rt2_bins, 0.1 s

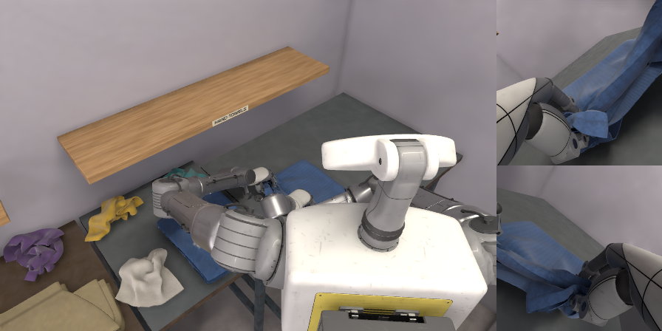R 562 69 90, 23 -21 -95, 71 -63 31, 0, tips 18 48 131, 26 65 135, 7 65 136, -11 61 132. L 719 184 24, 22 -26 -94, -60 72 -34, 4, tips 18 -45 131, 24 -65 135, 6 -65 135, -12 -61 132. Base. Camera -363 199 1139, 74 5 -67, 6 -100 0

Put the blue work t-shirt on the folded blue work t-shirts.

0 128 128 128 128 128 128 255 128 128 128 128 128 128 128 128 128 128 128 128 128 129 133 128 128 128 255 128 128 128 128 128 128 128 128 128 128 128 128 128 128 128
